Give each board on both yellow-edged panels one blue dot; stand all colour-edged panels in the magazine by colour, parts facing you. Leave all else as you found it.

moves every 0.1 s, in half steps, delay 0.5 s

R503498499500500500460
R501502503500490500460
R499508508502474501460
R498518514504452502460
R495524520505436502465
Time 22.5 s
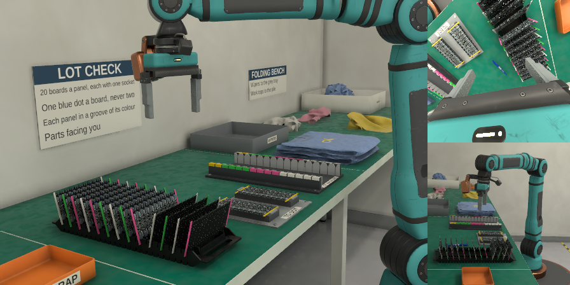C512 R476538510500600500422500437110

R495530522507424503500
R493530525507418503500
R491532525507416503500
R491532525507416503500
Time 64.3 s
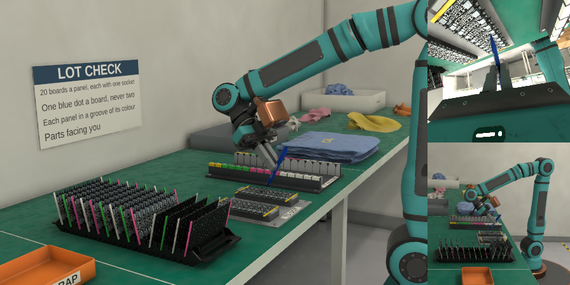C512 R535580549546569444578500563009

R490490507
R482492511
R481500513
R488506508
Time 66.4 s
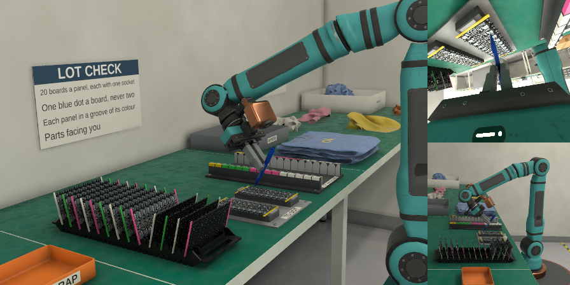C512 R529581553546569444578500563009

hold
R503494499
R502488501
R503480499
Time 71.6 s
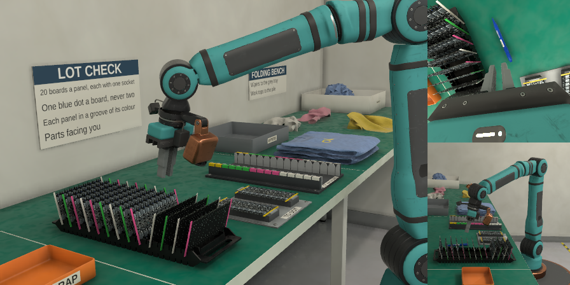C512 R469576526481598510570507571013

R562478381483582512500
R562478381483582512500
R562482381483582512500
R563488384483580512500
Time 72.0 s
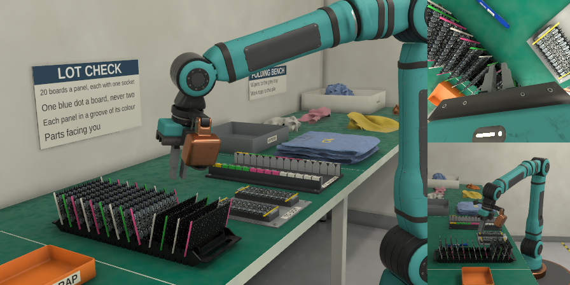C512 R479573507481598511593514534013

R555504397486572511500
R544524421490556508500
R530532448493536506500
R517526472495520502500
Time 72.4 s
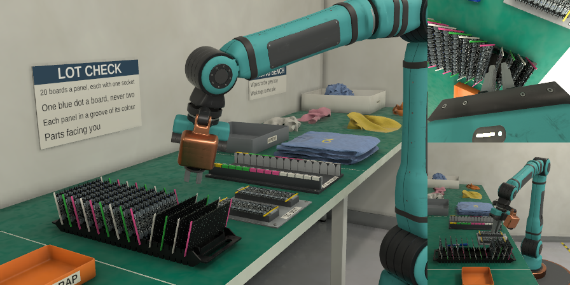C512 R488569489480597512597522489013

R509512489497508501500
hold
hold
hold
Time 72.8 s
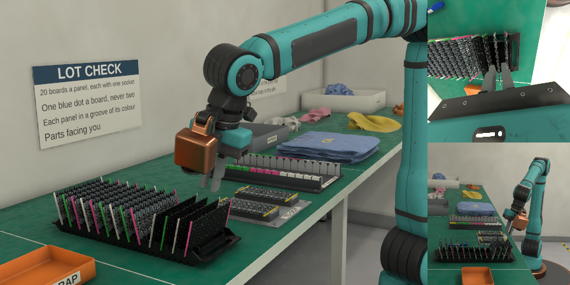C512 R496571473479597513585525453013

hold
hold
R497518501
R492540503
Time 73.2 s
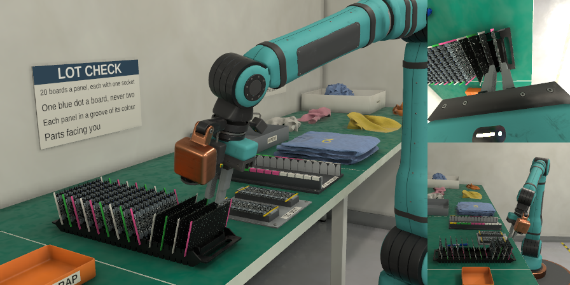C512 R497573471479597513582525448013

R489558506
R488558508
R493542506
hold
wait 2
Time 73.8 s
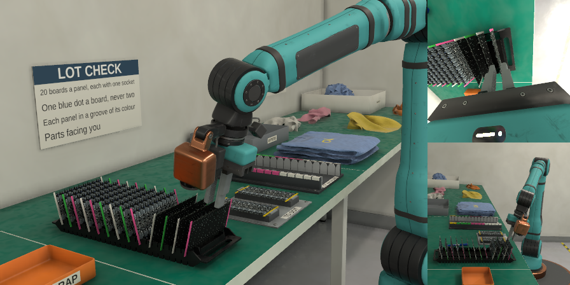C512 R496578471479597513582525448013

hold
R502498501500500500487
hold
hold
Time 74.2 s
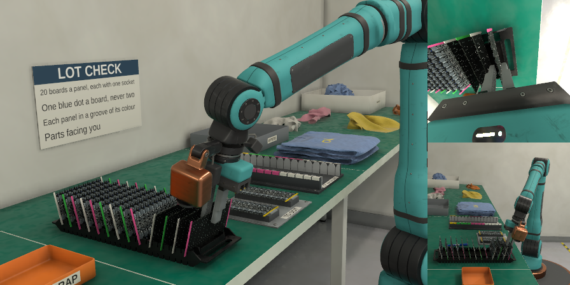C512 R495584472479597513582525448013

hold
R503490499
R504476500499500497500
R505454498497500497500
R508432497496500494500
R511406500494502493500
R515384507493508490500
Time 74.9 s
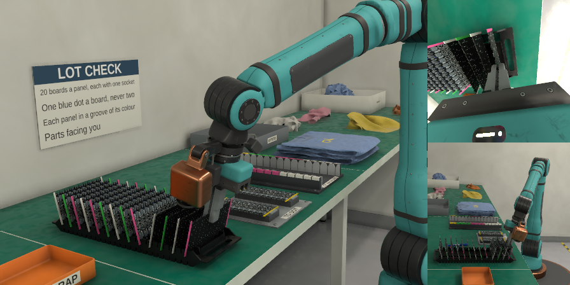C512 R495584472479597513582525448003

R523382528492522490500
R534400557490542493500
R545432586491560496500
R550462604492572499500
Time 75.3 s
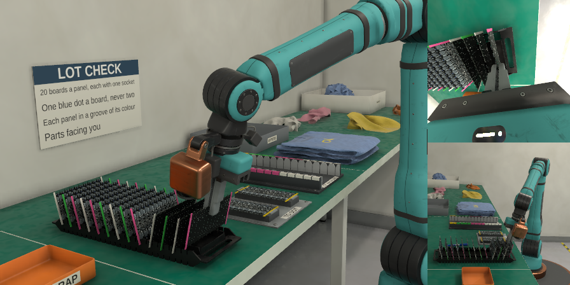C512 R495577472481597512582522448003

R552482613493578501500
R551494615493580501500
R551496615495580502500
R551498615495580502500
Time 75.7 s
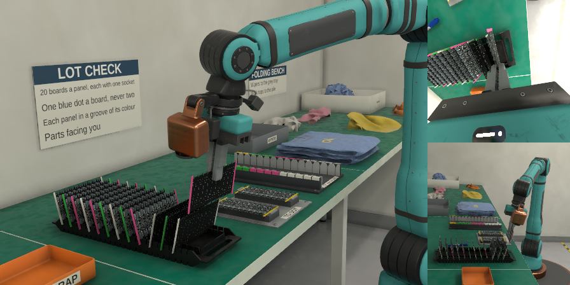C512 R499560477487599509575516436003

R551498615495580502500
R553498616495580502500
R553498616495580502500
R552498613495580502500
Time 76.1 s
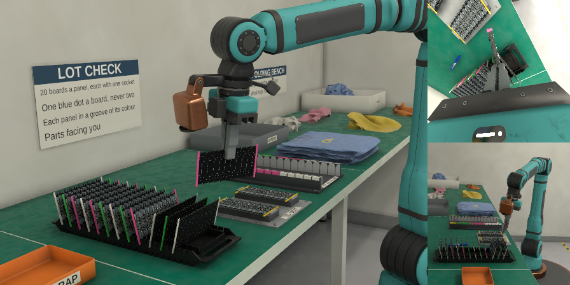C512 R506557494491599509543512410003

R552498613495580502500
R552498613497580501500
R551498615497580501500
R551498615497582501500
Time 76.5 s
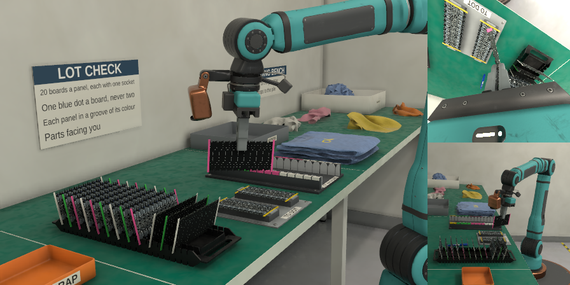C512 R514557512494599508501508400003

R549498614497582501500
R549498614497580501500
R549498614497580501500
R549498614497580501500
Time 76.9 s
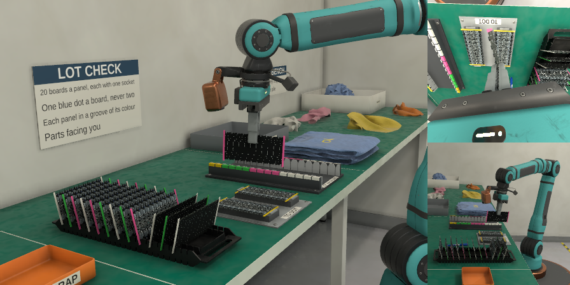C512 R521557527496600507464505407003

R549496614499580502500
R549498614499580502500
R549498614497580501500
R549498614497580501500
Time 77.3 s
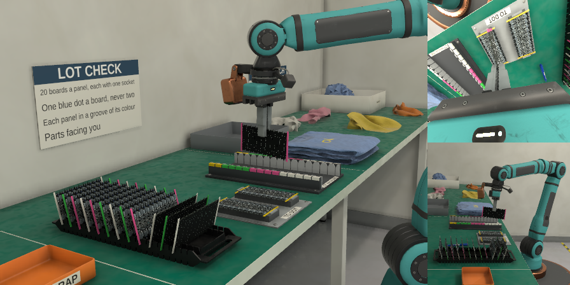C512 R530557548498600505424502435003

R549498616497580501500
R549498616498580499500
R549504616498580499500
R548512614498578499500
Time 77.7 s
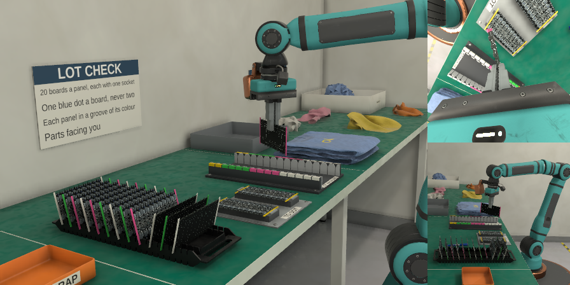C512 R538557565499600503404500474003

R542536598498568499500
R531568573500552500500
R521588547500534500500
R512592523
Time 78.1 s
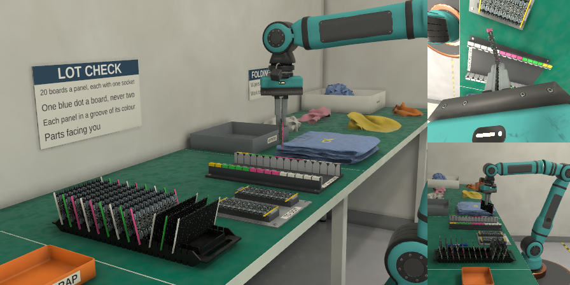C512 R545557583500600501401499517003

R505572509
R502544501
hold
hold
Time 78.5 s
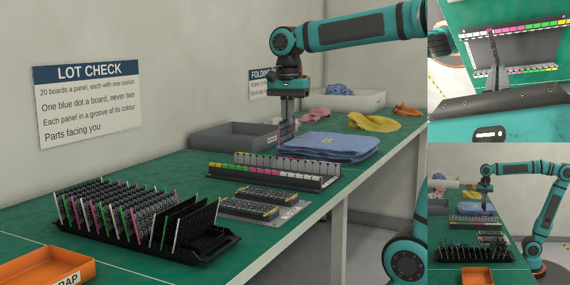C512 R551563598500600499414500550003

hold
hold
hold
hold
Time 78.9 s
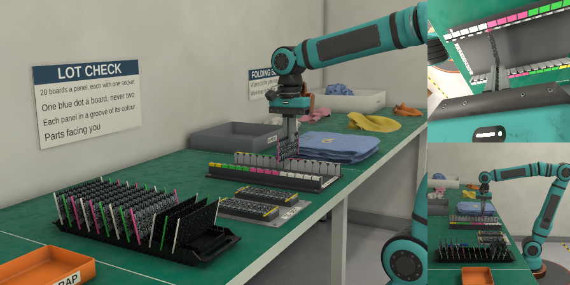C512 R552574600500600499416500555003

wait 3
R500498500
hold
hold
R500514500
R500528500
R500542500
R500546500
R500548500502500501500
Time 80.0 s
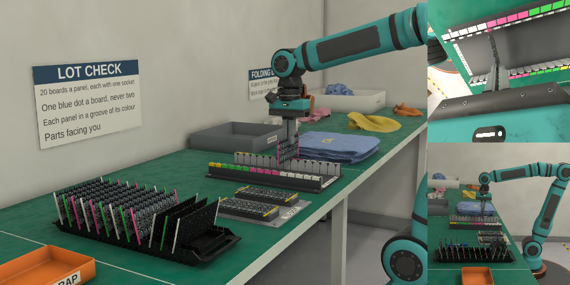C512 R552575600500600500416500555003

R501548498
R501534498
hold
R501506498
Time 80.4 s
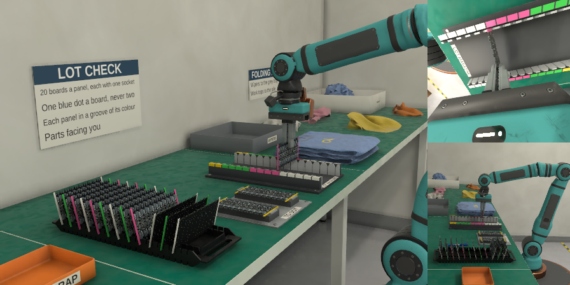C512 R552579600500600499416500555003

hold
hold
R501500498500500500510
hold
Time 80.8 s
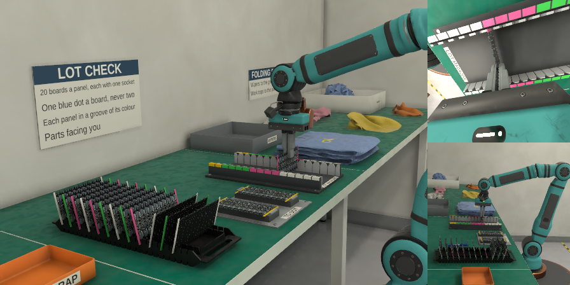C512 R552586600500600500416500555003

hold
hold
R501482498
R501454498
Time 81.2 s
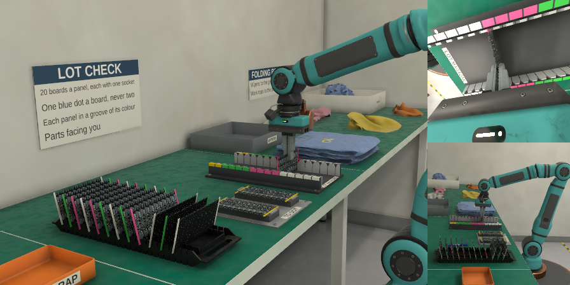C512 R552587600500600500416499555007

R494426484
R482408461501500503500
R468416429
R456442399502500505500
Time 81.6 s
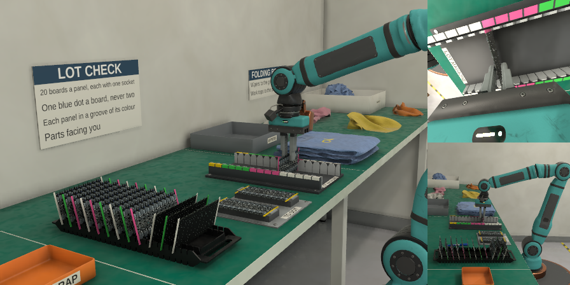C512 R552587600500600500416500555013

R445470379502500505500
R439488367504500506500
R438494365504500506500
R436498364503498508500
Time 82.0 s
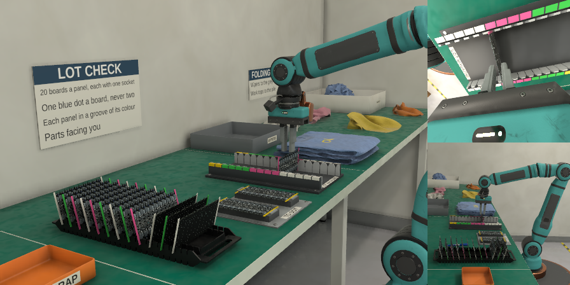C512 R550576597499600501416499555013

R437498362503498508500
R437500362501498507500
R437498362501500507500
R437498362501500507500
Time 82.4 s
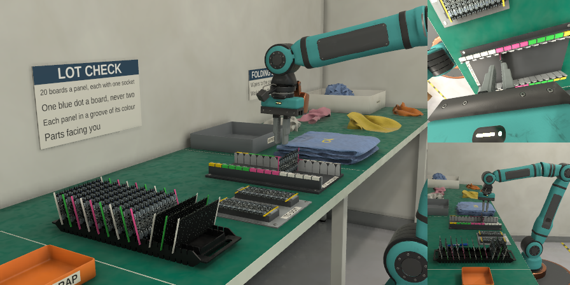C512 R542571579497600503416496555013

R437498362503500508500
R437498362503500508500
R435498361503500508500
R435500361501500507500
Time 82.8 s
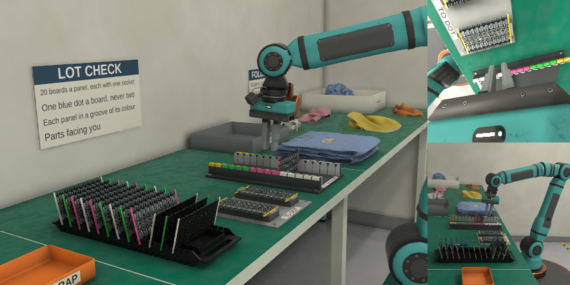C512 R532570558493600506416491554013

R436500359501498507500
R437500362501498507500
R437498362501498507500
R437498362501500507500
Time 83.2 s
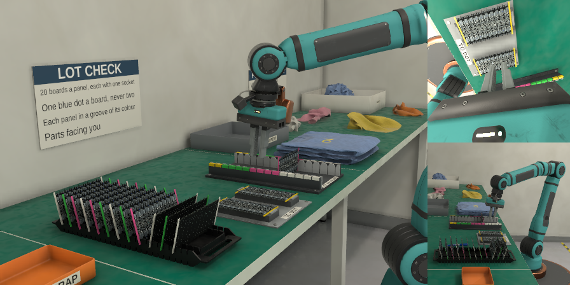C512 R521570538490599508417487554013

R437498362503500508500
R437500362
R436500364503500508500
R438502365
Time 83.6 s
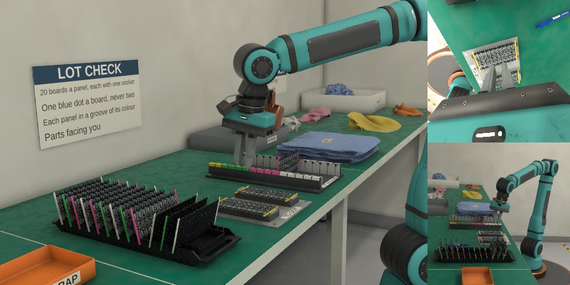C512 R512570519487599509417484553013

R445510379502498505500
R456520403502498505500
R470524434
hold
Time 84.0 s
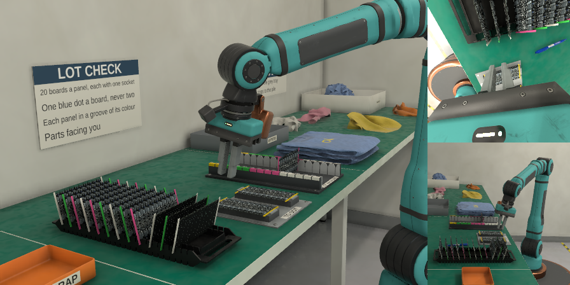C512 R501570496483598512418479553013

R496506485
hold
hold
hold
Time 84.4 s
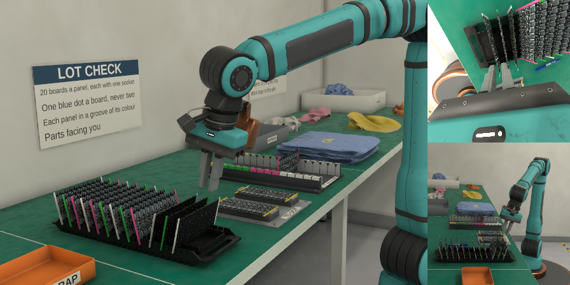C512 R492572477480597513418476552013

hold
hold
hold
hold
R504498502
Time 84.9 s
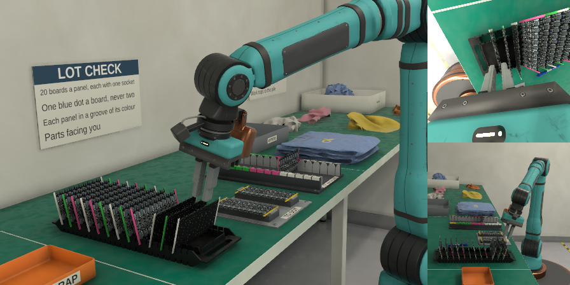C512 R491573474479597513418476552013

hold
hold
R501518503
R498538505
R492556507
R491558509
R493542506
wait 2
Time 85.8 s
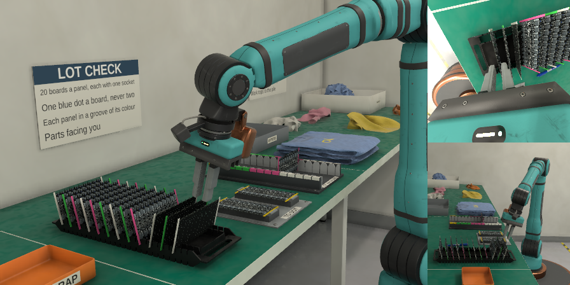C512 R491574475479597513418476552013

hold
hold
R503498499500500500486
hold
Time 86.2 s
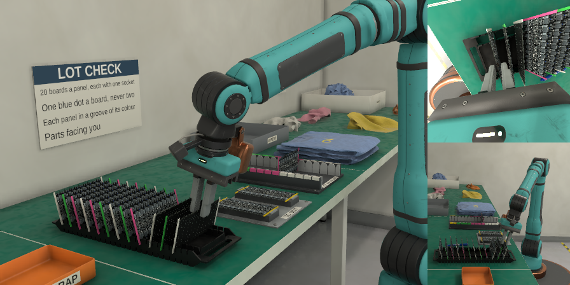C512 R489583476479597513418476552013

hold
hold
R504494500
R504484500
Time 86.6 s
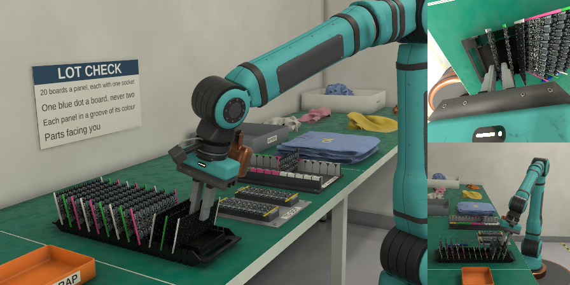C512 R489584476479597513418476552005

R505466498499500497500
R505440498496500494500
R509418500495498491500
R519394511494488489500
R536384527496476485500
R553404552498456484500
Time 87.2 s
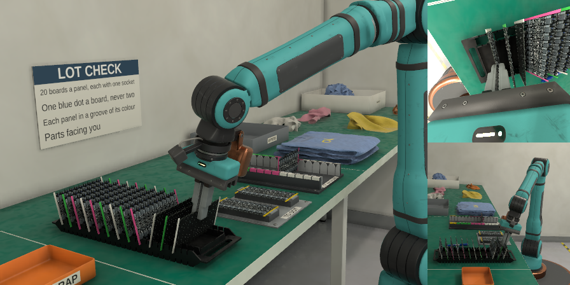C512 R489583476479597513418476552003

R568436574503438484500
R578470590507426485500
R582486596508422488500
R583494599509420489500
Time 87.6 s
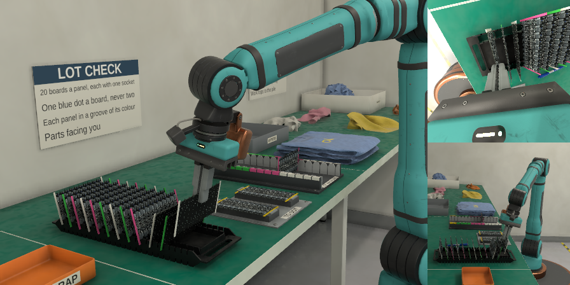C512 R490573476483598511417480551003

R582496600509420489500
R582498600509418489500
R582498600508418488500
R582498600507418490500
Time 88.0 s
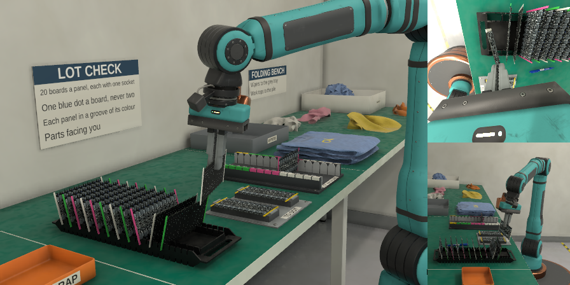C512 R501561487490599507403489521003

R580498600504418491500
R580496600504418491500
R581496598504418491500
R581498598501418492500
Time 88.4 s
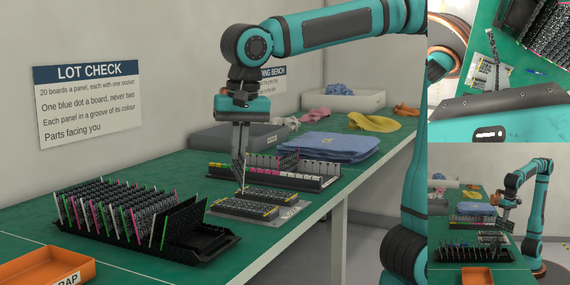C512 R512560501492599507402494483003

R581498598501418492500
R581498598501418492500
R579496597501418492500
R579498597501418492500
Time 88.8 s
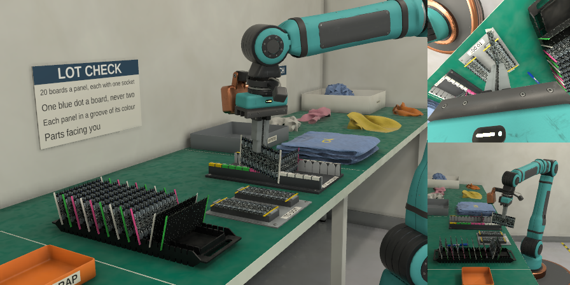C512 R526560519495600506422500437003

R578498599501418492500
R578498599501418494500
R578498599500418496500
R577496596499418497500
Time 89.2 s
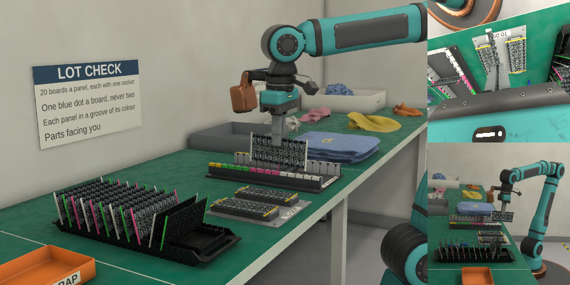C512 R538560534497600505457503410003

R576498594499420497500
R573498592501422498500
R571498591501424498500
R571500591499424497500
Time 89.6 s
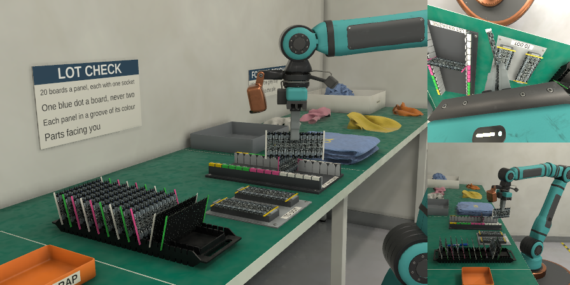C512 R550560550498600503500503400003

R569502590500426496500
R565520584500430496500
R557548574500438496500
R543572556499454497500
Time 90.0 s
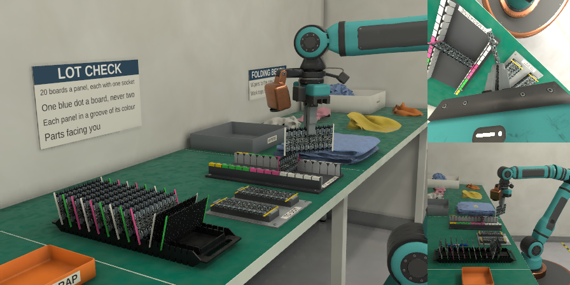C512 R562560564498600502542502409003

R526582536501472498500
R512570517
R504544506
hold
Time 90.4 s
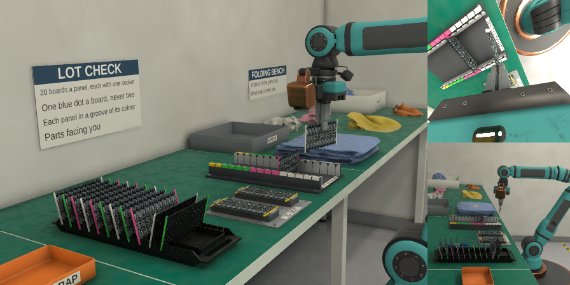C512 R573561578499600500574501432003

hold
hold
hold
hold
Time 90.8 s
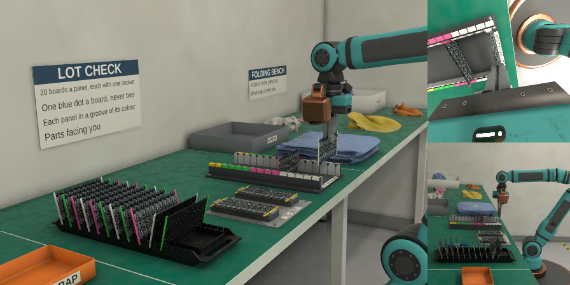C512 R578572583500600500584500445003

hold
hold
hold
R498500499
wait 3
R498514499
R496528498
R496542498
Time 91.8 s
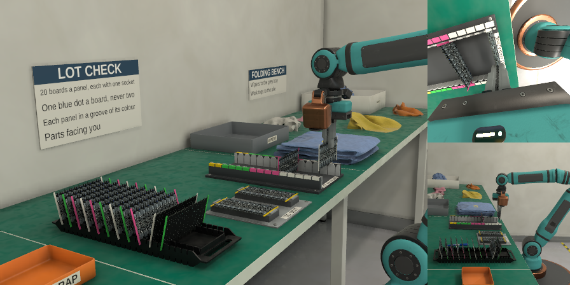C512 R578575584500600500584500445003

R498546499
R500548500
R500548500
R500536500
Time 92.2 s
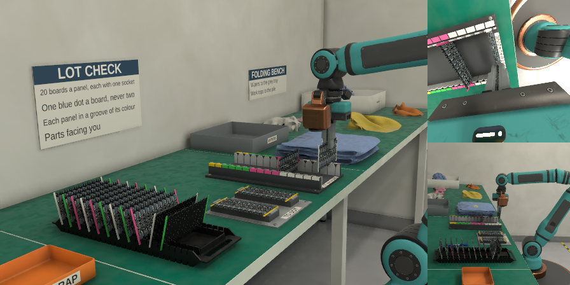C512 R577576584500600500584500445003

hold
hold
hold
R500502500500500500510
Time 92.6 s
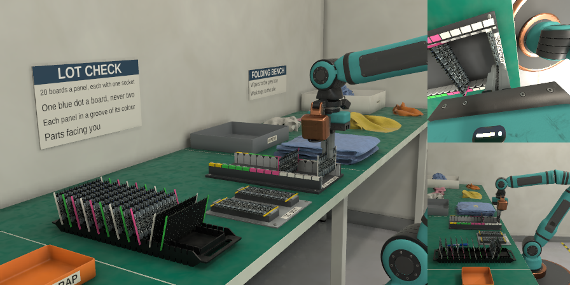C512 R577583584500600500584500445003

hold
R500500500
hold
R501492498
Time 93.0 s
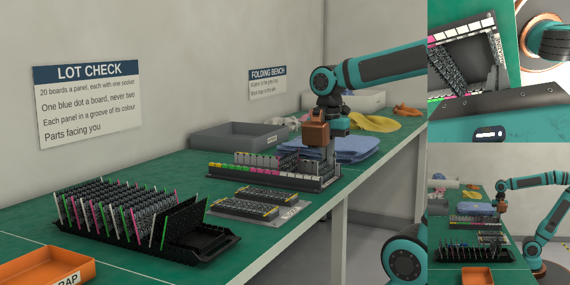C512 R577586584500600500584500445003

R501470498
R498442495
R481416478502500501500
R462408457503500503500
R444428435
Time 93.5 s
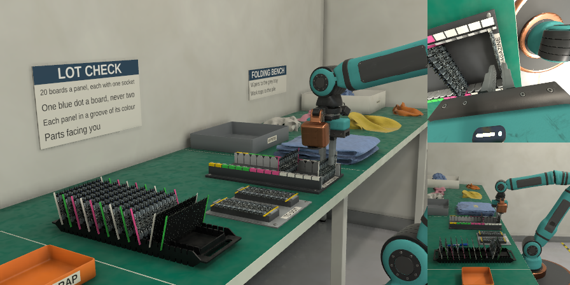C512 R577587584500600500584500445013

R433456420502498505500
R426482412502498505500
R421494407502498505500
R418498404502500505500
